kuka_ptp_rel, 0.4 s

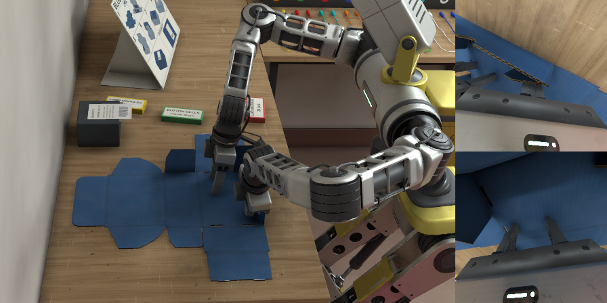R joints 99 20 -113 100 -93 67 -101, 442 -50 16, 14 0 -99, -1 100 0, 55. L joints 102 42 -118 118 -84 48 -100, 371 77 27, 1 -37 -93, -16 92 -36, 0. Torso joints 292. Base. Camera 595 1378 1093, -10 -82 -57, -99 9 5

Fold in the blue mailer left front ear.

R: PTP_REL {A1 0.01, A2 0.00, A3 0.01, A4 -0.03, A5 0.04, A6 0.02, A7 -0.05}
L: PTP_REL {A1 0.39, A2 -1.04, A3 -0.35, A4 0.94, A5 -0.94, A6 -0.60, A7 2.28}
